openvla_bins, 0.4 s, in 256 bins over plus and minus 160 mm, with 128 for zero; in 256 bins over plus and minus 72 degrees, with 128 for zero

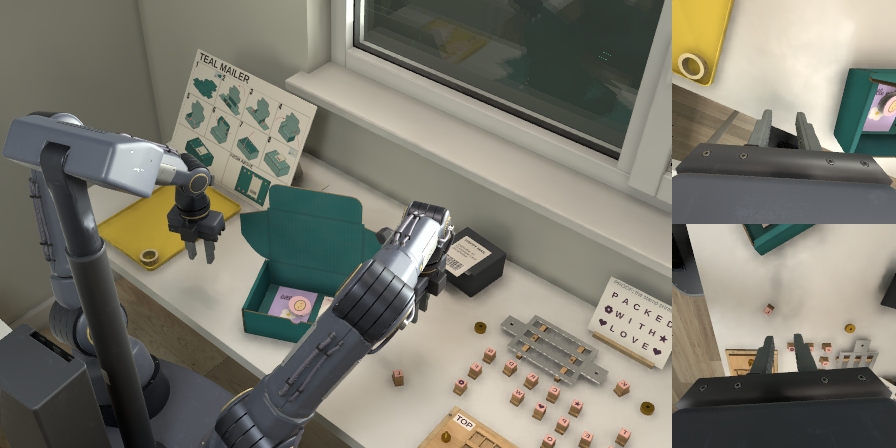R 155 165 1560, 0 75 67, 57 -54 61, 26. L -294 68 1779, 1 75 66, 95 21 -24, 32. Base. Camera 1343, 0 -75 -66

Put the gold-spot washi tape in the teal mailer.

128 128 128 128 128 128 61 53 110 179 128 148 146 49 128 128 128
